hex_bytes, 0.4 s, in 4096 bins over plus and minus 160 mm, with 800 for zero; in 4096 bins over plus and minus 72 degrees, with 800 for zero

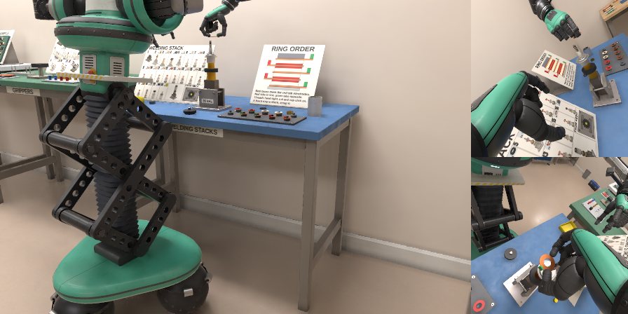R -89 2 1641, -2 99 -14, -100 0 9, 14, tips 17 26 107, 18 66 108, 6 45 65, -10 42 57, -22 42 52. L -323 10 1819, 42 91 -6, -90 42 11, 47, tips 15 -4 125, 15 -90 125, 7 -43 74, -10 -40 66, -22 -39 60. Base. Camera 1049, 0 30 95, 100 1 0

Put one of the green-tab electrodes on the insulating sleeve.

6C28B183081D80A755FFF800800800800800800800800800800800800800800800800800800800800800807800800800800800800800800800800800800800800800800800800
